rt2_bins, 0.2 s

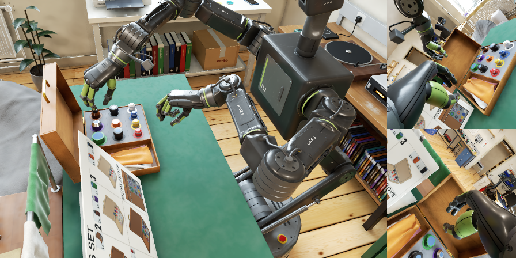R 656 -59 1021, 19 0 -98, 90 40 17, 25, tips 15 27 124, 24 67 126, 6 67 125, -10 40 66, -21 39 60. L 462 22 990, 45 0 -89, -77 51 -39, 21, tips 15 -29 125, 24 -64 125, 6 -65 125, -10 -40 66, -22 -39 60. Base. Camera 650 708 1635, -27 -67 -69, -95 30 8

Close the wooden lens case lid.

0 136 121 144 133 114 117 190 128 128 128 128 128 128 128 128 128 128 128 128 128 128 128 118 153 129 133 131 116 200 128 128 128 128 128 128 128 128 128 128 128 128 128 128 128 128 128 128
